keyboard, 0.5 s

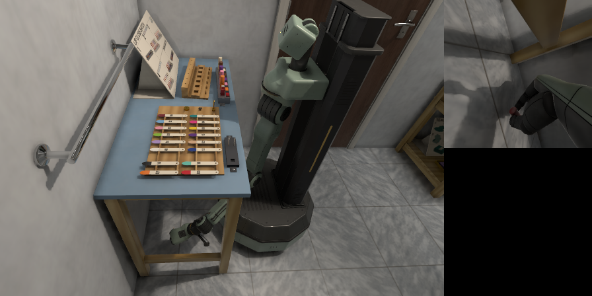R -171 1357 650, -22 87 44, -90 0 -44, 5, tips 20 40 149, 21 74 151, 8 53 77, -13 51 69. Base. Camera 1415, 4 69 72, 100 -6 0

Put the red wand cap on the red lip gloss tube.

> a1 r12 w5 k1 x5
